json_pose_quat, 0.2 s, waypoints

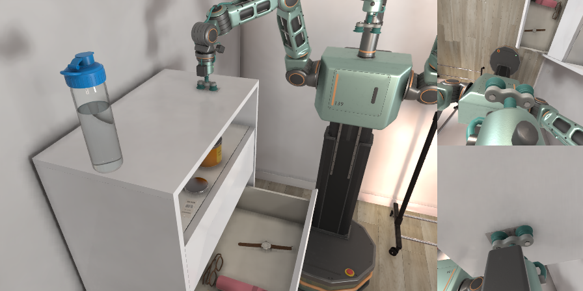R 474 -490 1330, 1 0 -100, 6 -100 0, 0. L 317 -9 1527, 0 0 -100, 0 -100 0, 40. Camera 1447 13 1794, -76 -36 -54, -41 91 -3
{"right": {"position": [0.474, -0.490, 1.330], "rotation": [0.001, 1.000, 0.030, 0.005], "gripper": 0.000}, "left": {"position": [0.317, -0.009, 1.527], "rotation": [0.001, 1.000, 0.000, 0.001], "gripper": 0.040}}

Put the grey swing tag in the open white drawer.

{"right": {"position": [0.474, -0.490, 1.340], "rotation": [0.007, 1.000, 0.031, 0.002]}, "left": {"position": [0.318, -0.010, 1.527]}}
